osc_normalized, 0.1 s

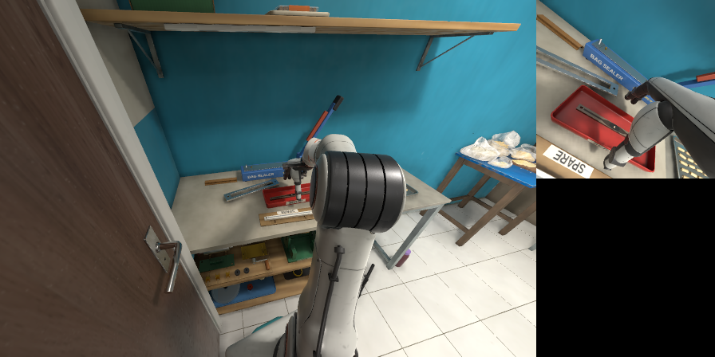R 610 -268 870, 1 0 -100, 98 -17 1, 136, tips 21 -16 175, 33 148 177, 9 149 178, -14 57 93, -30 55 85. Camera 22 120 1423, 74 -32 -59, -40 -92 0

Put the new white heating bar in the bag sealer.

[-0.058, 0.034, -0.004, 0.001, 0.001, -0.007, -0.75, 0.000, 0.027, -0.002, 0.000, -0.025, -0.002, 0.000, -0.029, 0.000, 0.000, 0.000, 0.000, 0.000, 0.000, 0.000]
